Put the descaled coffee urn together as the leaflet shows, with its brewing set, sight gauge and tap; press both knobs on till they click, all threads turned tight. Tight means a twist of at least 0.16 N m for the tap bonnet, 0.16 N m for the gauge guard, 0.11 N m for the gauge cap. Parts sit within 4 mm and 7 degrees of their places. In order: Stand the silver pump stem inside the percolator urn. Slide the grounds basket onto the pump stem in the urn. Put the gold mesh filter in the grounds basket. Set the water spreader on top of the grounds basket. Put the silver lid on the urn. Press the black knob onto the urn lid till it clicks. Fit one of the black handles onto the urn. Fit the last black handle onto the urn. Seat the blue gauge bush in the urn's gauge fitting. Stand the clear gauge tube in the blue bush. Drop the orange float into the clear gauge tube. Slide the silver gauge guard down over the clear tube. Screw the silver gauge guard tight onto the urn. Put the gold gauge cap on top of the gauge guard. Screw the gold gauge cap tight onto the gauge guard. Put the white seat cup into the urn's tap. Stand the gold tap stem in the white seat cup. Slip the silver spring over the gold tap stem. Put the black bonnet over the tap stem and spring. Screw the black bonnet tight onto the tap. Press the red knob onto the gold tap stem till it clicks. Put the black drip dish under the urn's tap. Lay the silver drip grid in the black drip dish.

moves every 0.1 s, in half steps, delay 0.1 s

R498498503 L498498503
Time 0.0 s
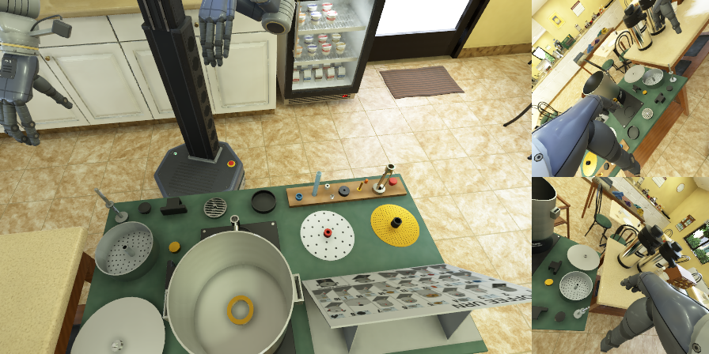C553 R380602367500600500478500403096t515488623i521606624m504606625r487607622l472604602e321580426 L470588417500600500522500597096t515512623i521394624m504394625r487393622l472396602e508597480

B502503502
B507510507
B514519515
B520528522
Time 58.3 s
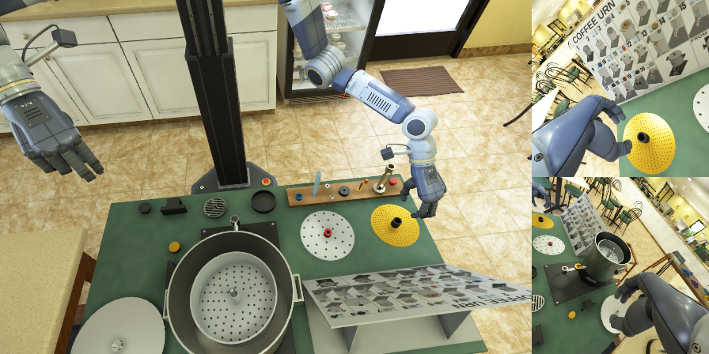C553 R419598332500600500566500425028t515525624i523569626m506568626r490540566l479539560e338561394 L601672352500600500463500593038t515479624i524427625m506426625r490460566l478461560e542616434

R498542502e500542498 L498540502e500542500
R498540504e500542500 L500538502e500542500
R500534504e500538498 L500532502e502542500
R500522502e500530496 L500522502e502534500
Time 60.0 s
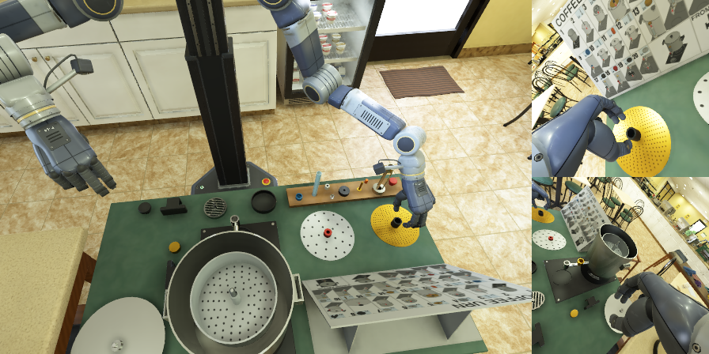C553 R419608332500600500566500425028t515525624i523569626m506568626r490540566l479539560e338572394 L601685352500600500462500593038t515479624i524427625m506426625r490460566l478461560e541628434

hold
hold
hold
L498510502
L496522504
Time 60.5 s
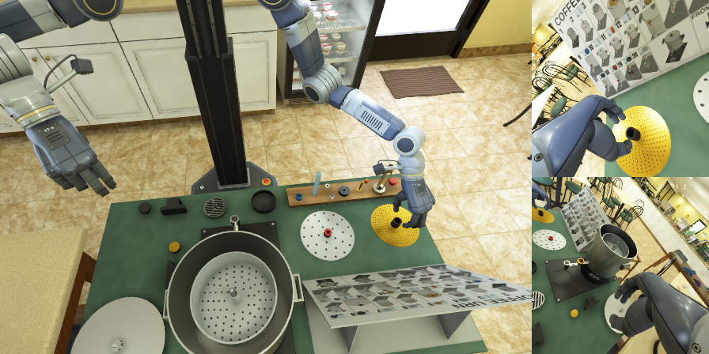C553 R419608332500600500566500425028t515525624i523569626m506568626r490540566l479539560e338572394 L601685352500600500462500593038t515479624i524427625m506426625r490460566l478461560e541628434

L496528504502502500500
L498526504
L500522502500500498500
L500518502
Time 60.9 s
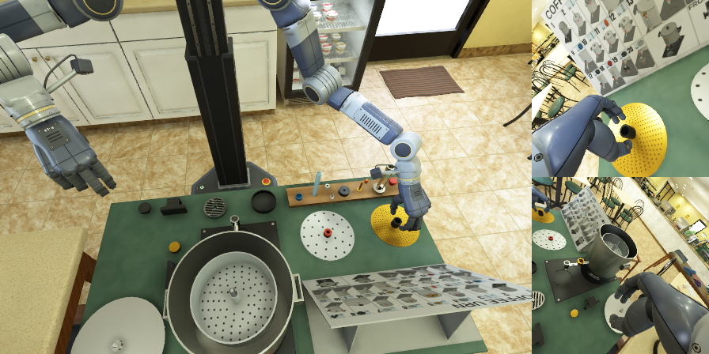C553 R419608332500600500566500425028t515525624i523569626m506568626r490540566l479539560e338572394 L600691352500600501463499593038t515479624i524427625m506426625r490460566l478461560e541628433

L498510502
hold
hold
L500498502t500496500i500504500m500504500
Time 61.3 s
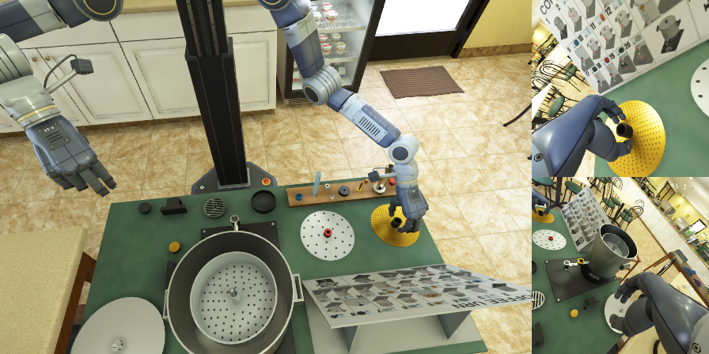C553 R419608332500600500566500425028t515525624i523569626m506568626r490540566l479539560e338572394 L600694352501600501463500593038t515479624i524427625m506426625r490460566l478461560e541628433

Lt500495500i500505500
Li500505500m500504500
Lt500496500i500505500m500504500
Lt500497500i500505500m500504500
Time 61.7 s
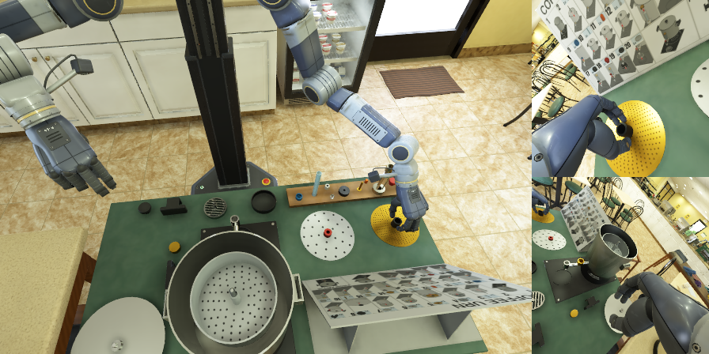C553 R419608332500600500566500425028t515525624i523569626m506568626r490540566l479539560e338572394 L600693352501600500463500593027t515474624i524433625m506431625r490460566l478461560e541628433

Lt500497500i500505500m500504500
Lt500496500i500505500m500504500
Lt500499500i500501500m500504500
Lt500501500m500504500
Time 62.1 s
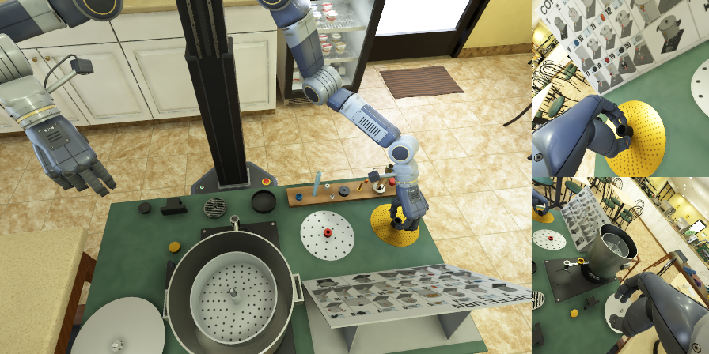C553 R419608332500600500566500425028t515525624i523569626m506568626r490540566l479539560e338572394 L600693352501600500463500593021t515472625i524437626m506436625r490460566l478461560e541628433

Lt500499500i500502499m501500500
Lt500494499i500505499m500501499r500500499l501500499
Lt500491498r500500497l501500497
Li499504499m500502499
Li499504499r500500497l501500497
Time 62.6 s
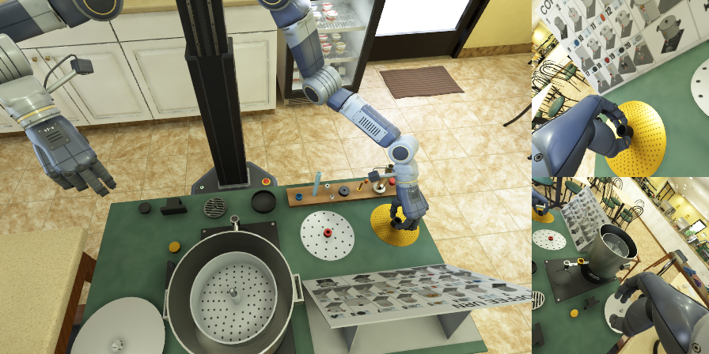C553 R419608332500600500566500425028t515525624i523569626m506568626r490540566l479539560e338572394 L600693352501600500463500593019t515472624i524438626m506437625r490460564l479461558e541628433

Lt501493499i499505499r500500497l500500497
Lr500500497
Lm500503499r500500497l500499498
Lr500499498
